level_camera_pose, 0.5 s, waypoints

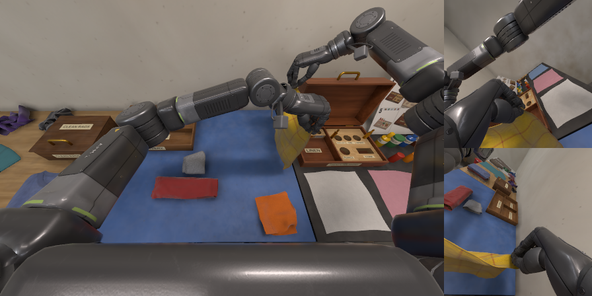R 276 327 528, -13 99 4, -95 -13 28, 0, tips 14 40 124, 21 47 124, 4 50 125, -13 47 122, -28 49 109. L 271 333 301, 44 90 -1, -90 44 1, 0, tips 13 -43 124, 22 -48 125, 4 -51 125, -13 -47 122, -28 -49 109. Base. Head 0 54. Camera 623, 0 82 57, 100 0 0
R569582382487599504405487528000t500500500i500500500m500500500r500500500l500500500 L568583325544590499410544501000t500500500i500500500m500500500r500500500l500500500 B500500500 E500500

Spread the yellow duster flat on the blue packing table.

R547582382487599504405486529000t503521491i499491496m501494497 L548583325t504479491i498510496m500506498
